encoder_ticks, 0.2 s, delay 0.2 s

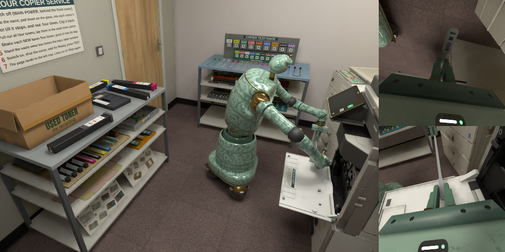R joints 95 33 -123 62 -14 55 -137, 611 -130 559, 0 85 -53, 100 0 0, 12. L joints 63 27 -47 79 94 -96 -29, 612 145 561, -1 -39 -92, 100 0 -1, 7. Torso joints 94. Base. Camera 330 -1739 1629, -36 79 -50, 91 41 0
3134,2421,650,2755,1892,2669,487,12,2770,2361,1508,2944,3119,953,1723,7,94,0,0,2048

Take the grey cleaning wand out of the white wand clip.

3134,2421,650,2754,1891,2669,488,0,2771,2360,1508,2942,3120,952,1723,28,94,0,0,2048
